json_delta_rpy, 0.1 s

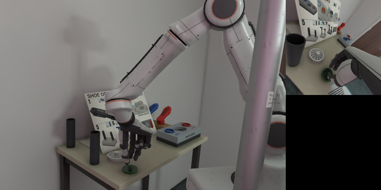R 386 340 58, 0 -1 -100, 77 -64 0, 24, tips 22 44 177, 33 89 178, 9 89 178, -14 57 94, -30 56 84. Camera -451 497 481, 96 -22 -19, -22 -97 6

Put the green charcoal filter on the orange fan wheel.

{}
